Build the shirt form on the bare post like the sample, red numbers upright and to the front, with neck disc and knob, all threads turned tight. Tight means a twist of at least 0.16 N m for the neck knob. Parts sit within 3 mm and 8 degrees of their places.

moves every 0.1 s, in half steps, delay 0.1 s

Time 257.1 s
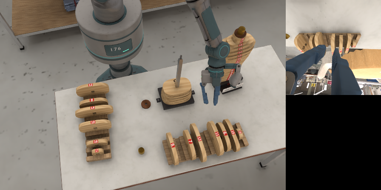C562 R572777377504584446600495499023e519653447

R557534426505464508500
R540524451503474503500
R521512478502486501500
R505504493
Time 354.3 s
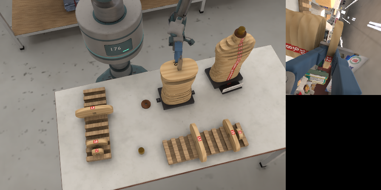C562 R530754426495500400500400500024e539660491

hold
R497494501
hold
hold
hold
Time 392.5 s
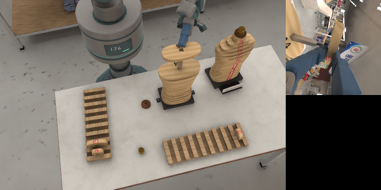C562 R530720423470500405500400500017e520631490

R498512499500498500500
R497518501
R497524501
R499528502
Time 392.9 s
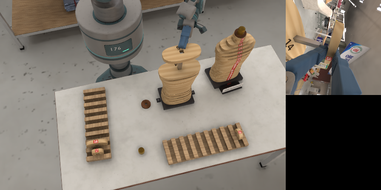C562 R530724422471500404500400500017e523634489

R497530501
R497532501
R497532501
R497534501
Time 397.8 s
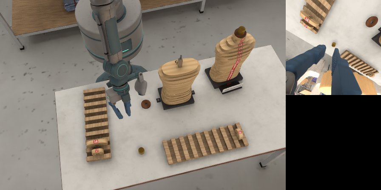C562 R465770365512595470580509559023e453626431

R416562463511430500500
R415560465507430498500
R413560470504428500500
R413558475504428500500
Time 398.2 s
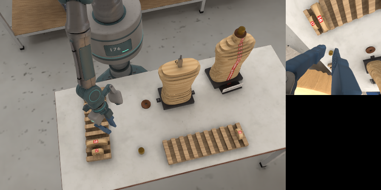C562 R447784358524596486540503592023e437641418

R414556477504432501500
R416552480503434503500
R430542486501446503500
R452528492501462503500
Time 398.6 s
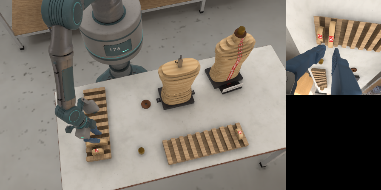C562 R430795354527596501494500600023e426657410

R474514496499480502500
R489504500499492502500
hold
hold
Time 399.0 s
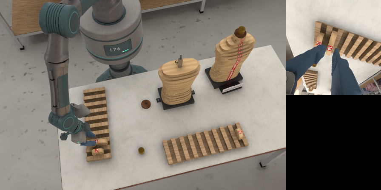C562 R426797353526597504485500599023e424661409

hold
hold
R504498501
R506498502
R506498502
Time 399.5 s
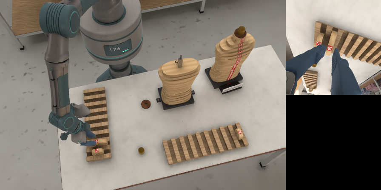C562 R426797353526597504485500599023e424661409

hold
hold
R501498503
R502502501
R502508501
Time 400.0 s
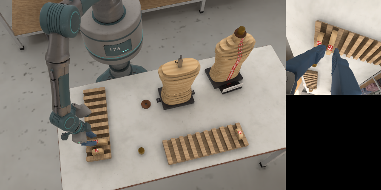C562 R427798353526597504485500599023e425661409

R502512501
R503518503
R505524504
R505530504
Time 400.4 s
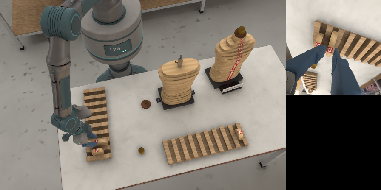C562 R427802353526597504485500599023e425664407

R506532502
R504524501
R503514503
R503504503
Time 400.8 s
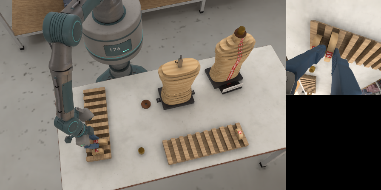C562 R428807353526597504485500599023e425669406

hold
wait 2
R499498502500502500477
R500498500
hold
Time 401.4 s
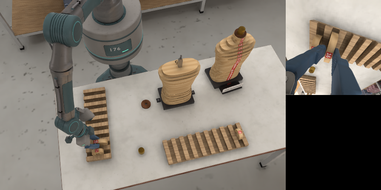C562 R428808353526597504486500599023e425669406

hold
hold
R501496503
hold
R502496501
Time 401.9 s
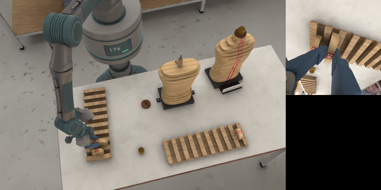C562 R428808353526597504486500599017e425669406

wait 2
R502496501
hold
R502488501
R499472502
R501442503
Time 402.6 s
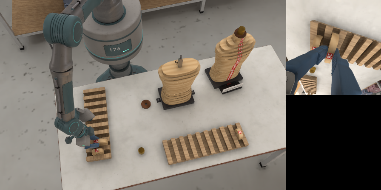C562 R428807352526597504486500599017e425667406

R506408502498504499500
R522388504499514497500
R544386509498530495500
R570392514496548494500
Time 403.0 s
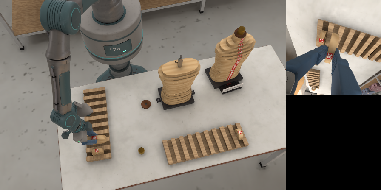C562 R431788353527596501493501600017e428650413

R591396520495566492500
R603398527495576490500
R607400533494578489500
R610402538491578490500
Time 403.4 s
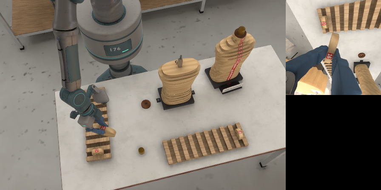C562 R450767357528594483541505591017e440628428

R609404545491578490500
R607406550488576487500
R604410553486572486500
R602414557483568483500
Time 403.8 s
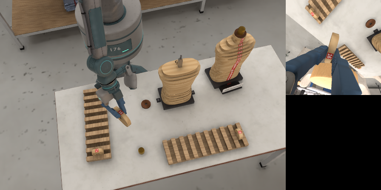C562 R472748366519590461583506555017e454612450

R601416561480564479500
R595420565480562475500
R588426566479556472500
R585432568478554468500
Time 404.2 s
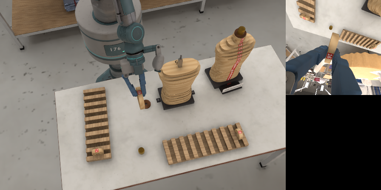C562 R493731378510581442599496511017e462603471

R586436570474554462500
R584440576471552459500
R579448578471550454500
R573456578469548452500
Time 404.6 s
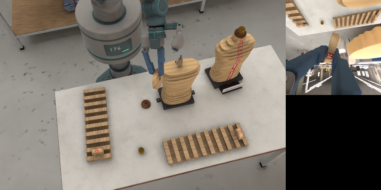C562 R510719393504566425592468477017e466601483

R563466574466544448500
R557474569465540448500
R548484564463534445500
R540494558459530445500
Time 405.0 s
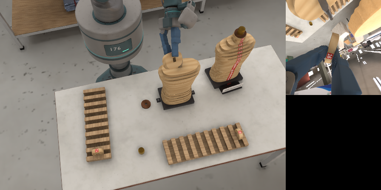C562 R524712409500546411563431464017e479604488

R527506551457526445500
R519516544455522444500
R508528533455516444500
R502532522459508450500
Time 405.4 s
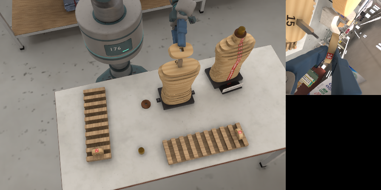C562 R530715419496518402524405481017e504616490

R496528511471504465500
R492518505483502478500
R492506503492500488500
hold
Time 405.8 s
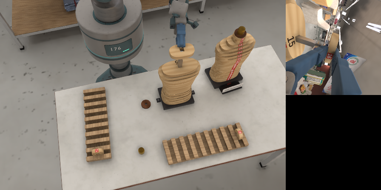C562 R529720422496500400501400500017e517627490

R497498501
hold
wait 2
R496498500
R494498500
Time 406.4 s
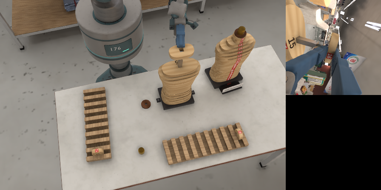C562 R529720422496500400500400500017e517627489

hold
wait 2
R497498501
R499502502
R500506500
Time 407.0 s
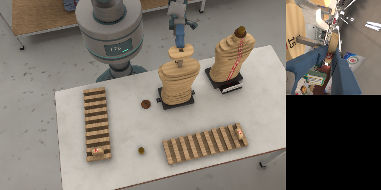C562 R529720421496500400500400500017e517627489

R500510500500502500500
R500514500
R499518502
R499522502
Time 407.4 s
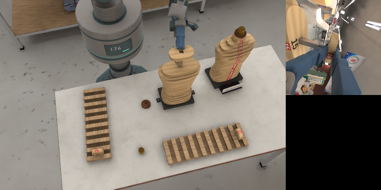C562 R529724421495500400500400500017e520630489

R497524501
R497526501
R497524501
R497524501
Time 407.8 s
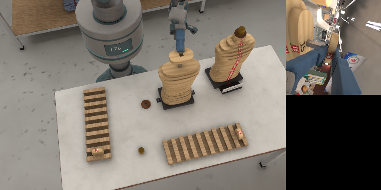C562 R529729421495500400500400500017e524636488

R497524501
R497522501
R497520503
R497514503
